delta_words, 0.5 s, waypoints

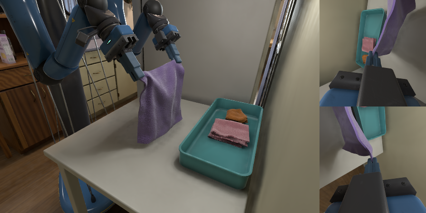R -61 141 469, 52 79 -33, 66 -62 -42, 3. L 64 146 671, 40 76 -51, -68 62 39, 3. Base. Camera 1218, 0 45 89, 100 0 0

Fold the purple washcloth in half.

R left 1 down 1 tipaway 0 close 1 L right 2 up 4 away 1 tipaway 1 cw 1 tipright 1 close 3 B500500500
